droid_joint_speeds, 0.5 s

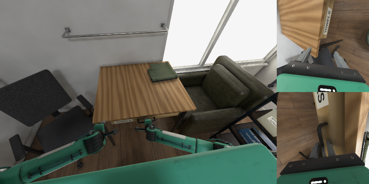R joints 16 29 -67 92 -24 -56 -8, 520 -134 712, 75 -1 -67, 67 0 75, 26. L joints 22 45 -70 128 -2 -81 -13, 433 163 872, 62 -1 -78, -78 0 -62, 81. Torso joints 758. Base. Head -9 49. Camera 131 -11 1546, 65 -10 -75, -15 -99 0

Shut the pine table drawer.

[-0.05, 0.05, 0.00, 0.16, -0.01, -0.10, -0.02, 0.73, 0.00, 0.00, 0.00, 0.00, 0.00, 0.00, 0.00, 0.27, 0.000, 0.000, 0.000, 0.000, 0.00, 0.00]
